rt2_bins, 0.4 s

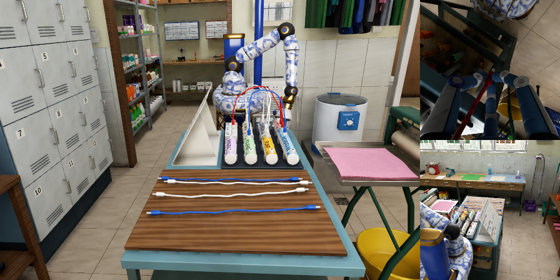R 255 256 753, 28 -26 -93, 6 97 -25, 9, tips 0 -14 146, 11 6 145, -8 8 146. Base. Camera 1814 15 1345, -92 -9 -37, -8 100 -4

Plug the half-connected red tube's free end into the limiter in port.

0 130 123 219 141 141 138 230 128 129 127 127 127 127 130 127 126 128 128 128
